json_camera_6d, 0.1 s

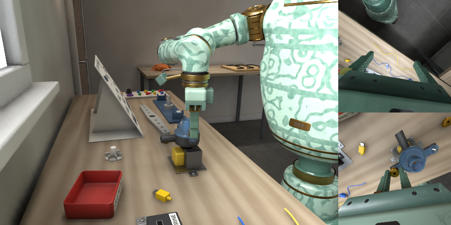R 64 49 658, 0 95 30, 6 -30 95, 25. L 379 -34 382, 0 95 31, 60 24 -76, 110. Base. Camera 366, 0 -95 -30
{"right": {"position": [0.064, 0.049, 0.658], "rotation": [-0.998, -0.013, 0.056, 0.057, -0.301, 0.952], "gripper": 0.025}, "left": {"position": [0.379, -0.034, 0.382], "rotation": [0.802, -0.186, 0.568, 0.598, 0.243, -0.764], "gripper": 0.110}, "base": [0.000, 0.000, 0.000]}

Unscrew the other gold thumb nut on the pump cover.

{"right": {"position": [0.064, 0.049, 0.658], "rotation": [-0.885, 0.137, -0.444, -0.465, -0.266, 0.844], "gripper": 0.000}, "left": {"position": [0.379, -0.034, 0.382], "rotation": [0.802, -0.186, 0.568, 0.598, 0.242, -0.764], "gripper": 0.110}, "base": [0.000, 0.000, 0.000]}
